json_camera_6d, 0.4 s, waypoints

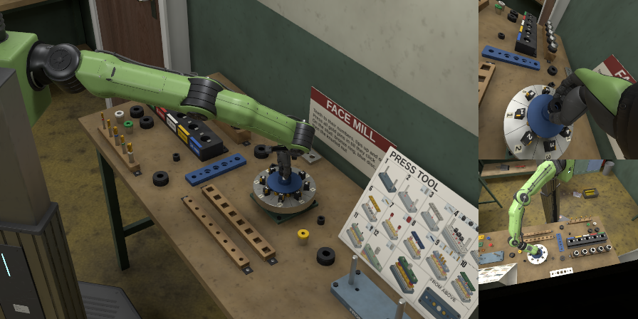R 132 26 1795, -1 77 64, -9 -64 76, 31, tips 15 21 124, 23 66 125, 6 67 125, -10 43 56. Base. Camera 2063, -1 -78 -62
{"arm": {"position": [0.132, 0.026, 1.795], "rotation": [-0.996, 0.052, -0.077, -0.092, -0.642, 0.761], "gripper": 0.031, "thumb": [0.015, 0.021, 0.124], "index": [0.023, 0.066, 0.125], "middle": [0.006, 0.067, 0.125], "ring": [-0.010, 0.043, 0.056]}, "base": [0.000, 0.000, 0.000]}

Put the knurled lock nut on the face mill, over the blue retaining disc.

{"arm": {"position": [0.132, 0.031, 1.799], "rotation": [-0.998, 0.036, -0.055, -0.066, -0.643, 0.763], "gripper": 0.017, "thumb": [0.015, 0.036, 0.121], "index": [0.022, 0.058, 0.123], "middle": [0.006, 0.060, 0.122], "ring": [-0.010, 0.042, 0.057]}, "base": [0.000, 0.000, 0.000]}
